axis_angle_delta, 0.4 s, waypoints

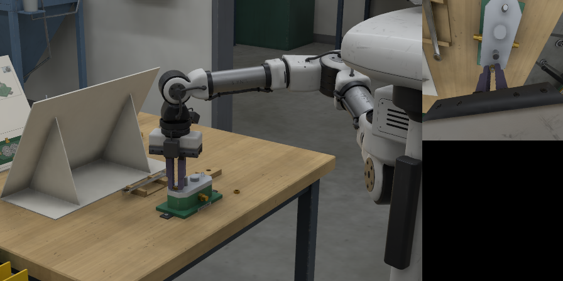R 744 103 70, 0 0 -100, -81 -58 0, 12. Base. Camera -401 1027 683, 70 -63 -33, -67 -74 0

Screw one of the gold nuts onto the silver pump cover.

position: 0.0 0.1 -0.1; rotation: 0.01 0.00 -1.00 34.2; gripper: 0.0
base: 0.0 0.0 0.0
